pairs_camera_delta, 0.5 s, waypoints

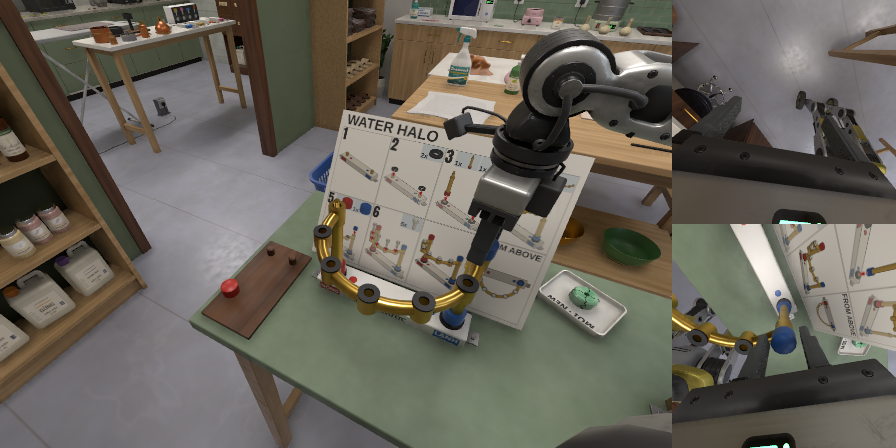R 196 26 406, 0 75 66, 64 -50 58, 42. L -536 136 143, 0 75 66, 92 -26 29, 110. Base. Head -23 41. Camera 1347, 0 -75 -66

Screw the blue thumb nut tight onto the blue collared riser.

R: position x=+0 y=+0 z=-1 rotation rx=+0.0 ry=-0.4 rz=-0.3 grip=-40 | L: position x=+0 y=+0 z=+0 | base forward=+0 left=+0 turn_left=+0.0 | head pan=+0.1 tilt=+0.0
